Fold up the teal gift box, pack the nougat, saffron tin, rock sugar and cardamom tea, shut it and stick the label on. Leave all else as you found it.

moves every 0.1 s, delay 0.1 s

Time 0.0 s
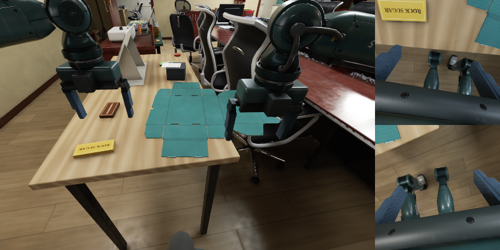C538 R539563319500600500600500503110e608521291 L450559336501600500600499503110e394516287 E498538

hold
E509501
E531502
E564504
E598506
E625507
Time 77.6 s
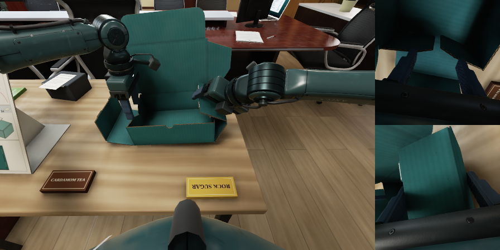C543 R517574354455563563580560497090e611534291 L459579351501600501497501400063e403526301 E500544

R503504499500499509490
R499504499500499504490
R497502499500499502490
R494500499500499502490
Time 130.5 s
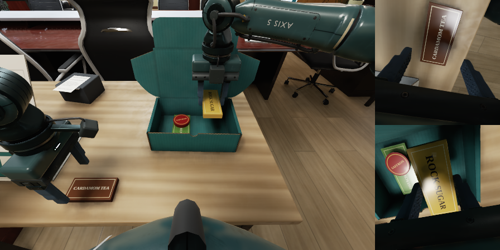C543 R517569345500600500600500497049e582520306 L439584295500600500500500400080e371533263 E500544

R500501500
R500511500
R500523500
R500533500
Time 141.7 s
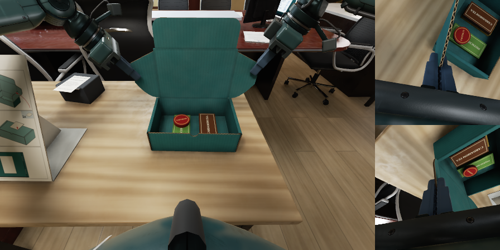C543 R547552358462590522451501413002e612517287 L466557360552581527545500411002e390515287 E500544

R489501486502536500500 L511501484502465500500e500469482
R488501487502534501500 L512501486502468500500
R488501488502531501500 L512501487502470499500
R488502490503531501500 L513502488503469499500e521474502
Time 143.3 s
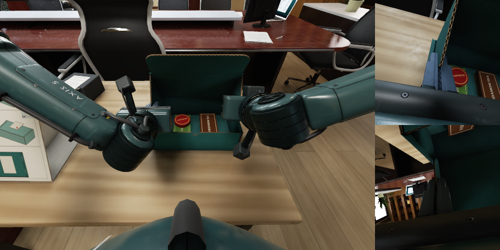C543 R534566339503544590400498504002e600508293 L478570342502527596600498499002e422507303 E500544

R500507497507498498500 L499509497507502502500e502520510
hold
L500502499
hold
R499500500500500499514
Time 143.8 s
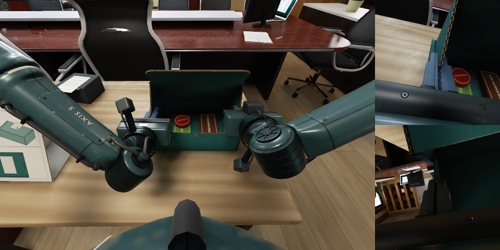C543 R535568338502537593400499503002e598510295 L478572342503520598600500497002e422512305 E500544

hold
L499502500499500500500
R500499501499500500500
hold
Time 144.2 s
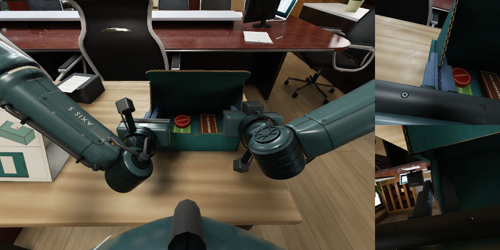C543 R534568338502537593400500503016e598510295 L478572342503520598600500497002e422512305 E500544

R502500499498500500500
R502501496495500500500
R502503490488500500500e508490489
R501505484481500500500
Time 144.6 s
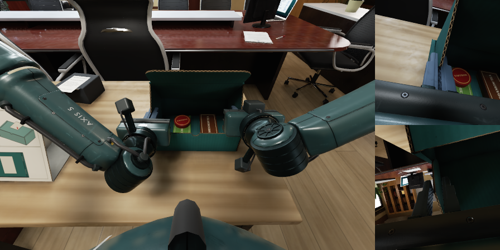C543 R535568337502542591400500503016e600508293 L478572342503520598600500497002e422512305 E500544

R501506481478500501500
R504505482477500501514
R520498491480499501500
R536489500483497502533
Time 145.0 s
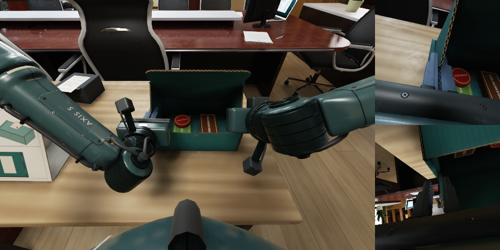C543 R537570329502568573400500502021e608506284 L478572342503520598600500497002e422512305 E500544

R539480504482491500500
R532473504480484497500
R520468504479477495500
R511466503478473494520e498490495
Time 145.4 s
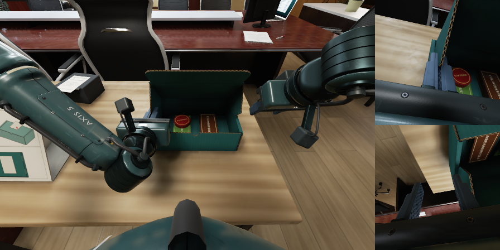C543 R551561331493585552401500487050e622510267 L478572342503520598600500497002e422512305 E500544

R503464502480471492500
R497463502483471492500
R492464503486469491500
R487465504490467491500
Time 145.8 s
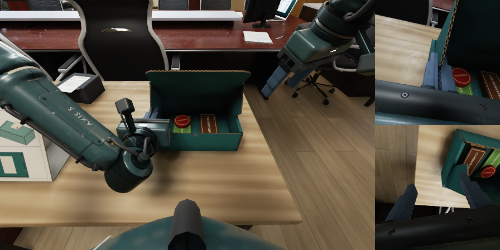C543 R552545332487597523415501447070e615503273 L478572342503520598600500497002e422512305 E500544

R482466505493466491500
R477469506494467491500
R465476510495471492500e454481526
R451482514496474494500e445483528
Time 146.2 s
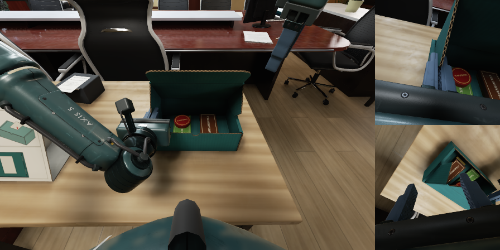C543 R543531334493600507450503414070e599495284 L478572342503520598600500497002e422512305 E500544

R441491516498478496500e441490529
R435498517498480497500e436496528
R433502517499480497500
R436507516499481497500
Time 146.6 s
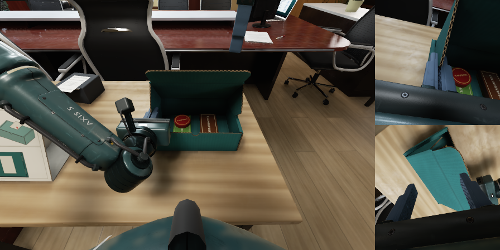C543 R518528341498600501480500402070e572492296 L478572342503520598600500497002e422512305 E500544

R454521512500487499500
R473533507500493500500
R490529499
R497519492
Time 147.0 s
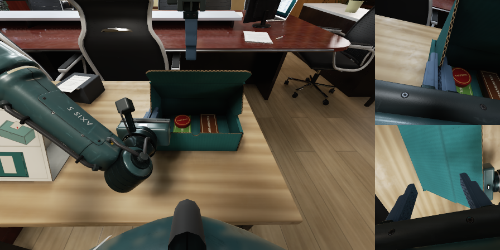C543 R501537345500600499497499400070e560498301 L478572342503520598600500497002e422512305 E500544

R500512490501500500500
R501512490
R500515489
R500518488
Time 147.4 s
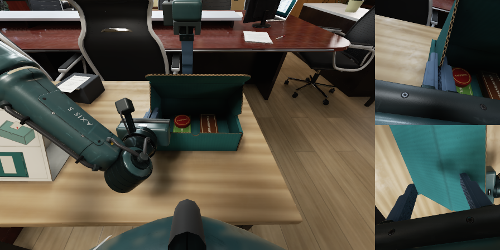C543 R501542340500600500497500400069e565498301 L478572341503519598600500497002e422513306 E500544

R500520490
R500520493e506502501
R500520497501500500500
R501518501501500500497
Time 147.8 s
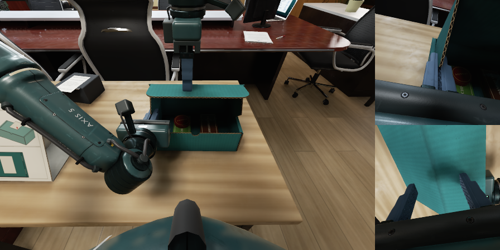C543 R501549337500600500497500400069e567499301 L478573341503520598600500497002e422513306 E500544

R501519504
R501518507501500499489
R501515507506500499500
R501511507512500499486
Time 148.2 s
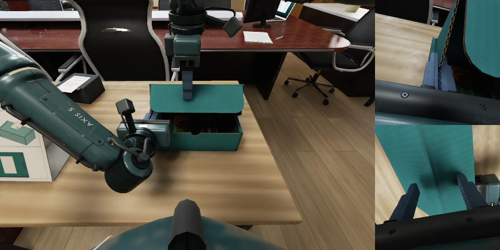C543 R501555339500600501497501400055e568501302 L478573342503521598600500497002e422512305 E500544

R501508506514500500500
R501506506512500500500
hold
R501504503503500499500
